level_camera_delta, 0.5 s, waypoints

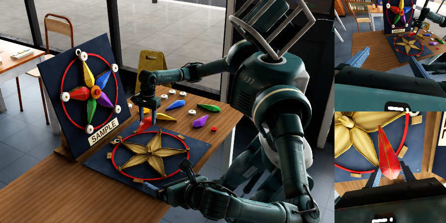R -103 895 1369, -4 100 -8, -89 0 46, 52. L -14 686 740, -54 36 76, 83 13 54, 110. Base. Camera 975, -1 53 85, 100 1 0

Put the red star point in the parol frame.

R478504328500540499496 L500500500 B500500500
